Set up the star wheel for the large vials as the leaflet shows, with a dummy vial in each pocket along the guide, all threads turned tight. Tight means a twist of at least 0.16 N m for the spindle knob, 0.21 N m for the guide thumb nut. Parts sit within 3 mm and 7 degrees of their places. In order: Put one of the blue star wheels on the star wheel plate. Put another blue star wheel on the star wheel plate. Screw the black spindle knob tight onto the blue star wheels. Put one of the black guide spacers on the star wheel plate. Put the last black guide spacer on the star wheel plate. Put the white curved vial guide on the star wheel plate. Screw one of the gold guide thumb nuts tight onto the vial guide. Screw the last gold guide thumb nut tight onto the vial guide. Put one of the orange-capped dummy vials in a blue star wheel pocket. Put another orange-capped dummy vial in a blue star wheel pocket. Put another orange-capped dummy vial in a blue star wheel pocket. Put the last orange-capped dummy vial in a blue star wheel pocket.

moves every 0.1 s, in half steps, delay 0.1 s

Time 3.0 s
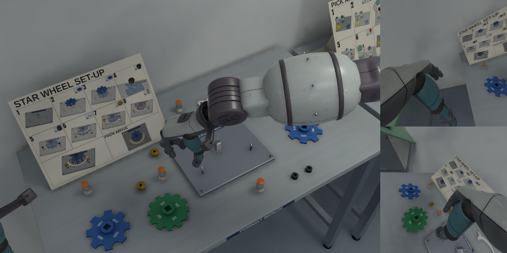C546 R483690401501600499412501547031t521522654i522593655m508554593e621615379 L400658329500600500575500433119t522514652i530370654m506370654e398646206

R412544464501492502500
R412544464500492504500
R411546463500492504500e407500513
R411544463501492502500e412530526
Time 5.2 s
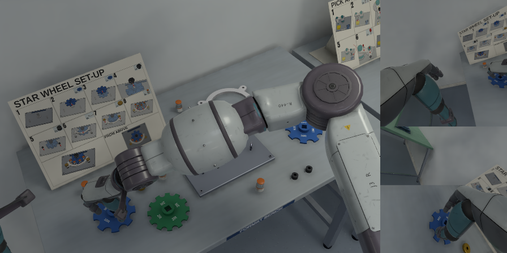C546 R432720380500600500406500533031t521523653i522593655m508554593e566632392 L400658329500600500575500434119t522514652i530370654m506370654e398646205

R506498506
R508494510500502500500
R509494513
R510492515502504499500
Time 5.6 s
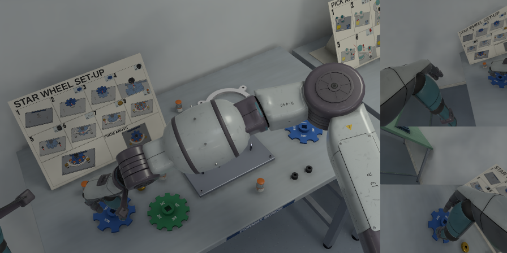C546 R433719381500600500406500534031t521523653i522593655m508554593e567632392 L400658329500600500575500434119t522514652i530370654m506370654e398646205

R514492517502504499500e511486496
R515490519503504501500e513484495
R519488522503506501500e518482495
R521486525502506499500
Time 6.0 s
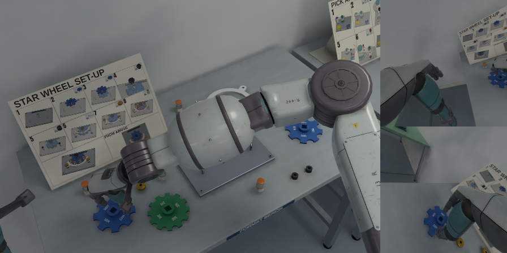C546 R436717385500600501407500537031t521523653i522593655m508554593e570630392 L400658329500600500575500434119t522514652i530370654m506370654e398647205

R523484529503508498500
R526486531503508498500e523486496
R529484532502508499500e527482494
R531480535502510499500e528480493
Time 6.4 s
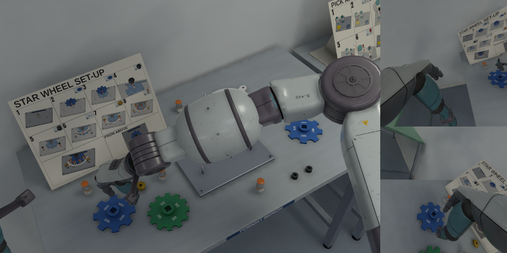C546 R442714391501600503409500542031t521523653i522593655m508554593e575627391 L400658329500600500575500434119t522514652i530370654m506370654e398647205

R534480536502510499500e530480492
R536478537504510500500e535482492
R539478538504510500500e537484493
R542478539502512499500e536482491
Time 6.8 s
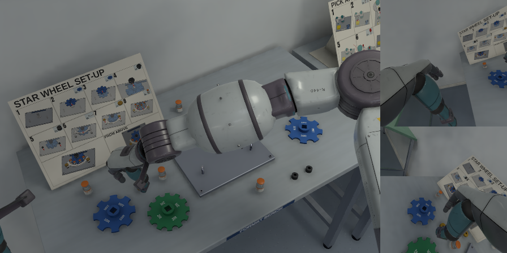C546 R449710399501600505412499548031t521523653i522593655m508554593e582623389 L400658329500600500575500434119t522514652i530370654m506370654e398647206

R545476539502514499500e538482490
R549476539502514499500e543482490
R550476541503512501500e544482489
R553476542503514501500e546484488 L500500500
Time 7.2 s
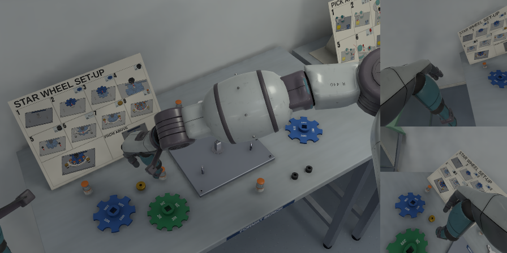C546 R459705407502600506417498556031t521523653i522593655m508554593e591620387 L400658329500600500575500434119t522514652i530370654m506370654e398647205

R556478540500514500500e545486486
R558476539500514500500e548490487
R560476538500516500500e550490486
R562478537501516502500e550490484
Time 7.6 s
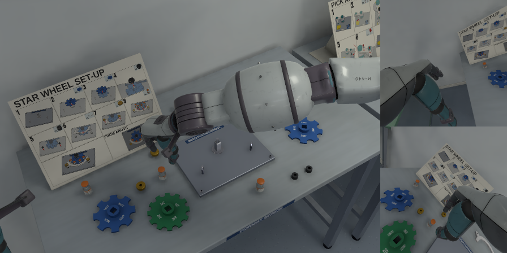C546 R471700416501600507424497565031t521523653i522593655m508554593e602617385 L399658329500600500575500434119t522514652i530370654m506370654e398647205

R562480534499516503500e550492484
R564480533498516501500e553496484
R566482532498516501500e553498484
R567486529497518504500e552500483
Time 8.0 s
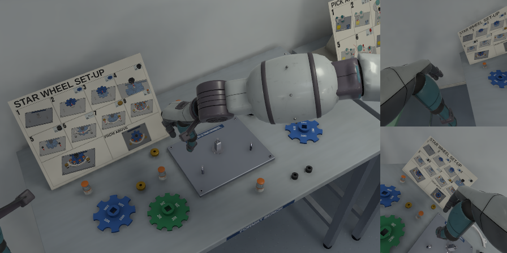C546 R485695424500600506432496573031t521523653i522593655m508554593e614616381 L400658329500600500575500434119t522514652i530370654m506370654e398647205

R565488526496518505500e554502482
R565490523495516503500e553508484
R564492521495516503500e553510484
R564496517496516505500e552512483
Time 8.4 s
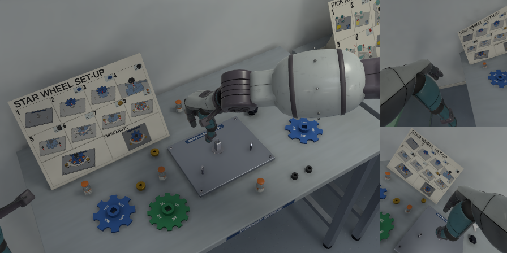C546 R499693429497600503442496582031t521523653i522593655m508554593e627617378 L400658329500600500575500434119t522514652i530370654m506370654e398647205

R561498514494516506500e552516483
R559502511491516505500e550520484
R558506509491514505500e549524485
R554508507492514507500e547526486
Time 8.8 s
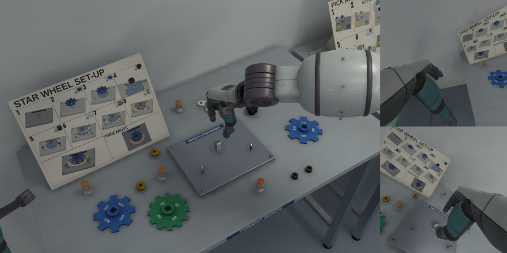C546 R512692432492600498453498588031t521523653i522593655m508554593e639622374 L400658329500600500575500434119t522514652i530370654m506370654e398647205

R549510502492514507500e545528486
R546512500491512505500e542530488
R542516497490510506500e540534489
R537516498490510506500e538536490
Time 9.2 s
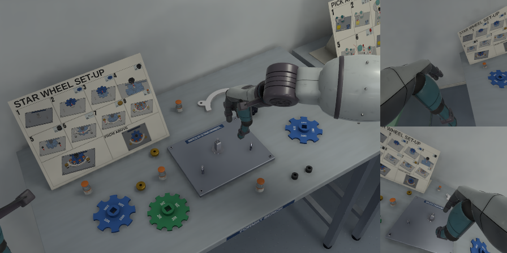C546 R523694433486599493462501592031t521523653i522593655m508554593e649629371 L400658329500600500575500434119t522514652i530370654m506370654e398647205

R532516496491508505500e532534492
R529516495491506505500
R525516495493504504500
R521514497493502504500e525538495
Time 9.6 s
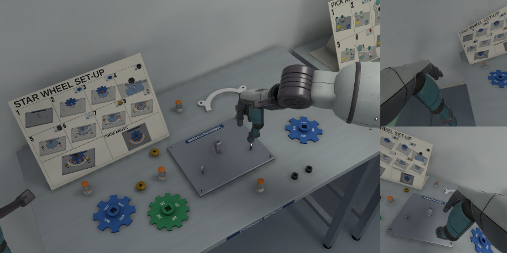C546 R530698432480597487467506594031t521523653i522593655m508554593e657638369 L400658329500600500575500434119t522514652i530370654m506370654e398647205

R519512497495500503500e523540496
R517512498497496502500e519536497
R515512498497496502500e517536498
R511512499497494502500e513536499
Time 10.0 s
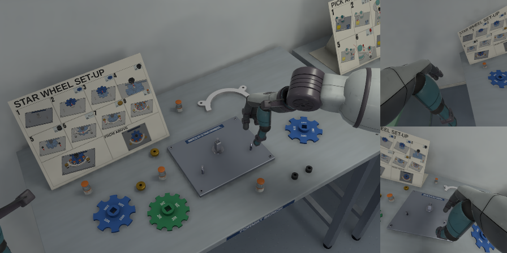C546 R534701431478596484467508594031t521523653i522593655m508554593e662646368 L400658329500600500575500433119t522514652i530370654m506370654e398647205

R505512497499494503500e510538501
R503510496499492503500e508538502
R500510496498492501500e505534504
R497510495498492501500e503534505
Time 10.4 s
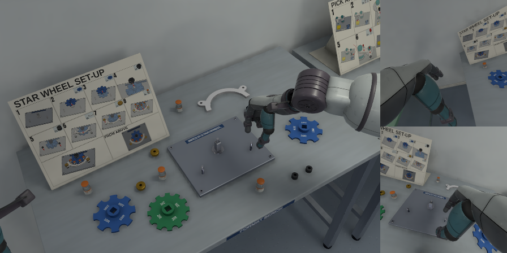C546 R536703430476595481462509592031t521523653i522593655m508554593e665654368 L400658329500600500575500434119t522514652i530370654m506370654e398647206

R493510492499490503500e501536506
R491508491499490503500e498536508
R488510491498490501500e496532509 L500500500
R484510491498488501500e492530511
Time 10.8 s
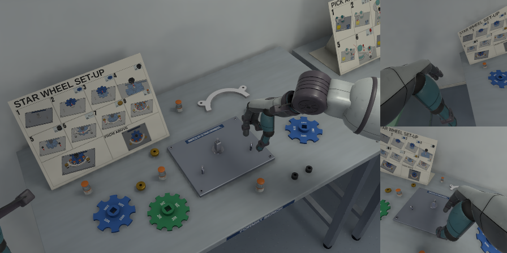C546 R534705428476595479456508589031t521523653i522593655m508554593e665661369 L400658329500600500575500434119t522514652i530370654m506370654e398647206

R481506490501488502500e491530512
R479504491501488502500e490532515
R478502489501488502500e487526514
R477502488501488502500e485520515
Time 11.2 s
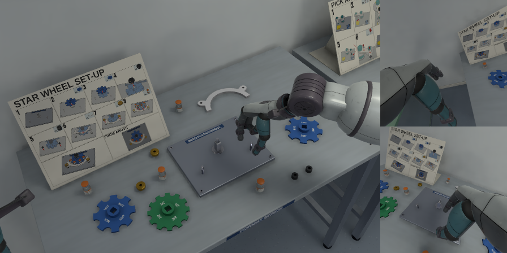C546 R530706426477595477448508585031t521523653i522593655m508554593e663668372 L399658329500600500575500434119t522514652i530370654m506370654e398646206

R476504486502486499500e483520514
R473500488503486501500e481516515
R473500488503488501500
R474496487503486501500
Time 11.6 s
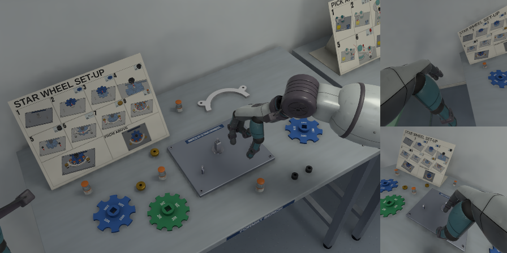C546 R525707423479595476439506579031t521523653i522593655m508554593e660672375 L399658329500600500575500434119t522514652i530370654m506370654e398647205

R473496485503486501500
R472494486502486499500e477510517 Le502500499
R472494486503486498500e477504517 Le502500499
R472492486504488500500e479504516
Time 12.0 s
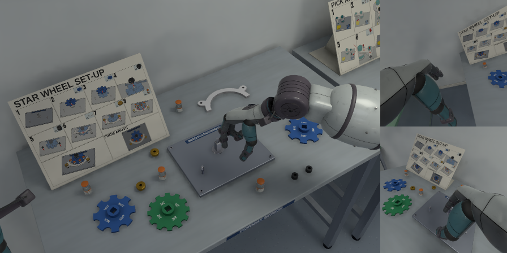C546 R519706420482595476431505573031t521523653i522593655m508554593e655675378 L400658329500600500575500434119t522514652i530370654m506370654e398646206

R473492485504488500500e479504516
R474490487506486499500e479500516
R474488487506486499500e477496517
R474490487504488500500e478496514
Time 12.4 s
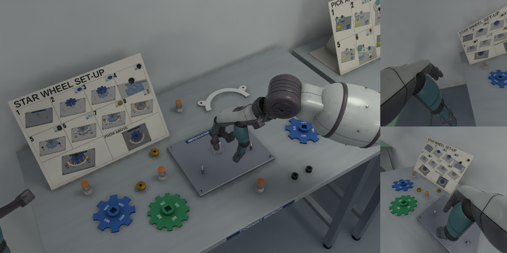C546 R513704417485596478424503565031t521523653i522593655m508554593e651675382 L399658329500600500575500434119t522514652i530370654m506370654e398646206

R474488487504488500500e480494513
R477488488505488497500e478492514
R480488488505488497500e482492512
R480488488506488499500e481494511
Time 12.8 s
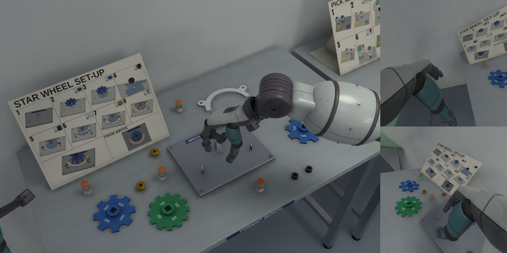C546 R508701414488597481419501558031t521523653i522593655m508554593e646674385 L399658329500600500575500434119t522514652i530370654m506370654e398647206

R480488488506490499500e485490510
R482488487505490497500e483488510
R484486488507490496500e481488511
R485488490508490498500e484488509
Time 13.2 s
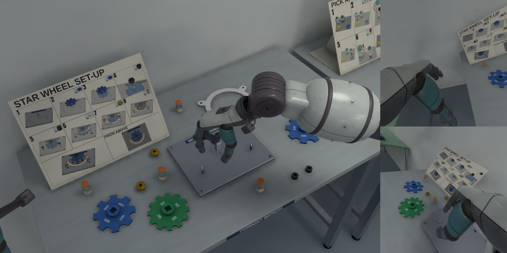C546 R504699412491598485414500551031t521523653i522593655m508554593e642672387 L399658329500600500575500434119t522514652i530370654m506370654e398647206

R485488490506492499500e486488508
R486486492505492497500e486488508
R487488493505492497500e486488508
R487488493505492497500e487486505 Le501498502
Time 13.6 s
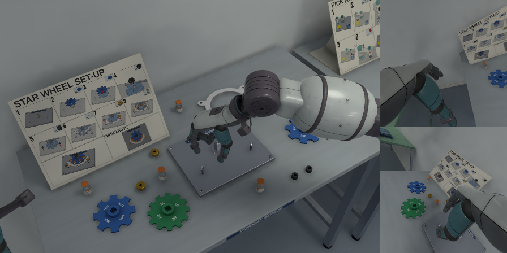C546 R501696410494599489411500545031t521523653i522593655m508554593e638669389 L399658329500600500575500434119t522514652i530370654m506370654e398647206

R489490492505494497500e489486504
R492488493505494497500e490488503
R493490495503494498500e492486502
R493490495503494498500
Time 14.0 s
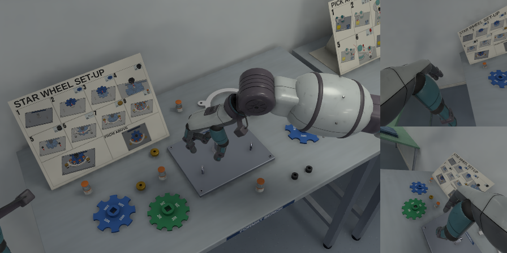C546 R499693409497600493409500540031t521523653i522593655m508554593e636666390 L399658329500600500575500434119t522514652i530370654m506370654e398646205

R493490495506494499500
R494492497
R495492496503496498500e496486500
R496492497503496498500
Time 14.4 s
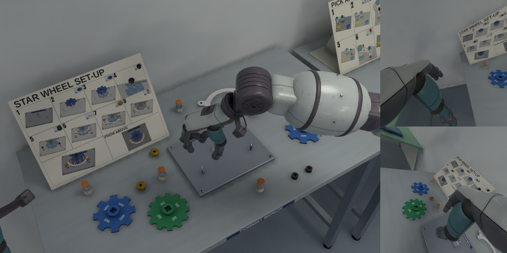C546 R497692408498600496407499537031t521523653i522593655m508554593e634665390 L399658329500600500575500434119t522514652i530370654m506370654e398646205

R496492497503496498500
R496496497
R496496497502498499500
R497496499502498499500
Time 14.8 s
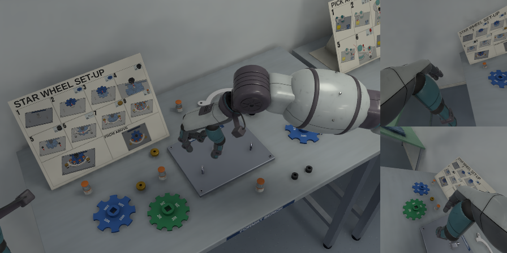C546 R496690407499600498406500534031t521523653i522593655m508554593e633663391 L399658329500600500575500434119t522514652i530370654m506370654e398646205

R497496499502498499500e497488499
hold
hold
R500500500
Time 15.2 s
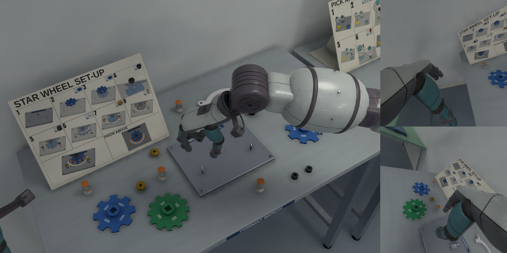C546 R496689407500600500406500533031t521523653i522593655m508554593e632661391 L399658329500600500575500434119t522514652i530370654m506370654e398647206

hold
hold
R485506494
R467514491500502500500
R446524484502504499500
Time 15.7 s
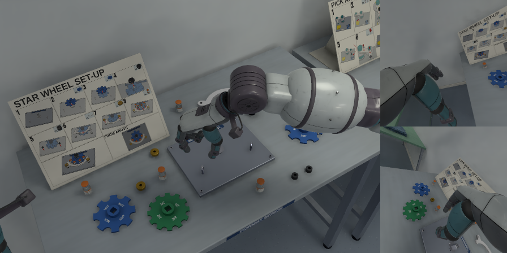C546 R494690406500600500406500533031t521523653i522593655m508554593e631661391 L400658329500600500575500434119t522514652i530370654m506370654e398647206

R427532479502504499500
R416536476501504502500
R413538475501506502500e422490520
R412538473e418486518
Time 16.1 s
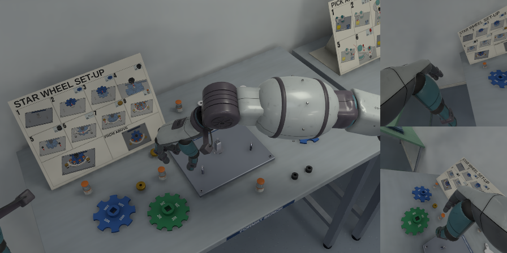C546 R478697402500600500407500536031t521523653i522593655m508554593e619659395 L399658329500600500575500434119t522514652i530370654m506370654e398646206

R412536473501504502500e419488515
R412536473501506502500
R411536476501506502500
R412538473501506502500
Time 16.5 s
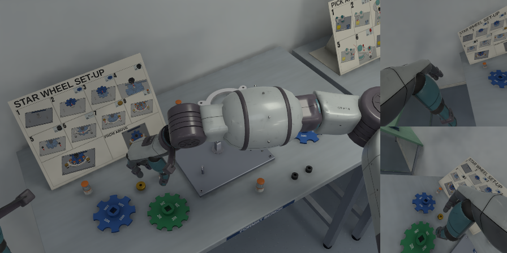C546 R459705396501600500408501540031t521523653i522593655m508554593e600657399 L400658329500600500575500434119t522514652i530370654m506370654e398646206

R415536474501506502500e412498503
R424532478501506502500e422498500
R435528481503506501500e433502498
R448530485e447508500
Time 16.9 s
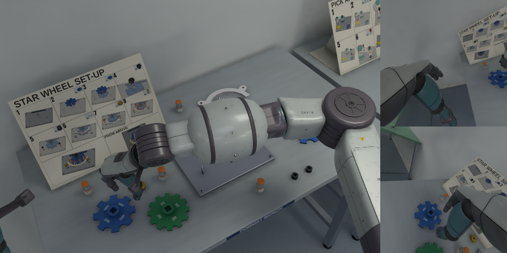C546 R441713391501600500410501544031t521523653i522593655m508554593e581657400 L399658329500600500575500434119t522514652i530370654m506370654e398646206

R459528488e460508497
R476526493e477512499
R487518498e491508500
R496512500e498506501
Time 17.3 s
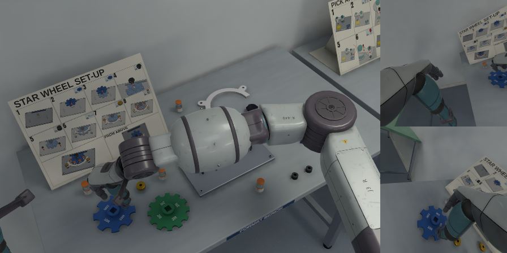C546 R433719389501600500411501545031t521523653i522593655m508554593e571659399 L399658329500600500575500434119t522514652i530370654m506370654e398646205

Re500500500
hold
hold
hold
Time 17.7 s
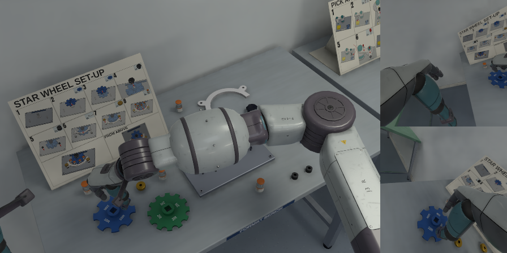C546 R433720389500600501411500545031t521523653i522593655m508554593e571659399 L399658329500600500575500434119t522514652i530370654m506370654e398647206

hold
R494514501
R488528500
R487538498
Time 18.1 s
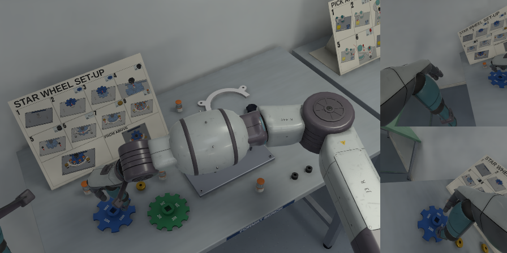C546 R432722389500600500411500545031t521523653i522593655m508554593e570660399 L400658329500600500575500434119t522514652i530370654m506370654e398647206

R488538500
R494532501
R500524500t500502500i500498500
R502512499t500505500i501495500
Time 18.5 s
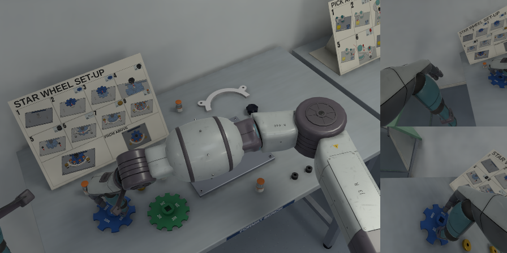C546 R430730389501600500411500545031t521523653i522593655m508554593e567664400 L399658329500600500575500434119t522514652i530370654m506370654e398647206

Rt500505500i501495500
R500502500t500505500i501495500e504494500
R500504500t500504500i500495500
Rt500504500i500495500
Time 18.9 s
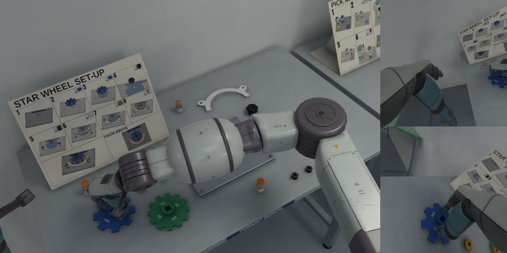C546 R430731389500600501411500545023t522528653i523588655m508554593e568664400 L399658329500600500575500433119t522514652i530370654m506370654e398646205

Rt500504500i500495500
Rt500504500i501494500
Rt500501500i501494500
Rt500503499i501496499
Rt500509498i501492498m500500497
Rt501515496i502487496m500499496
